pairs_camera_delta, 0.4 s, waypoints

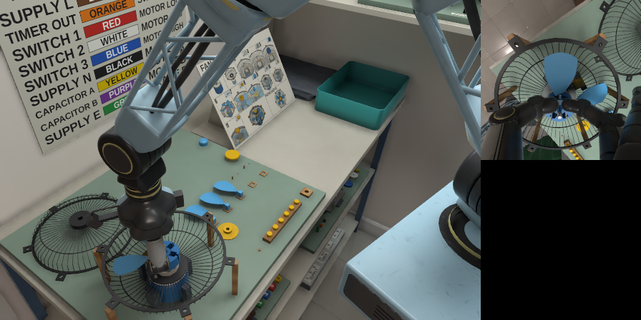R -170 185 750, -4 76 65, -36 -62 70, 4, tips 0 -16 158, 30 124 157, 0 11 160, -30 114 166. Base. Camera 763, 2 -78 -63

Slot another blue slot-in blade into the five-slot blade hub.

position x=+0 y=-5 z=-4 grip=+5 thumb thumb_x=+0 thumb_y=-3 thumb_z=+0 index index_x=+0 index_y=-1 index_z=+1 middle middle_x=+0 middle_y=+4 middle_z=+0 ring ring_x=+0 ring_y=+2 ring_z=-1 | base forward=+0 left=+0 turn_left=+0.0
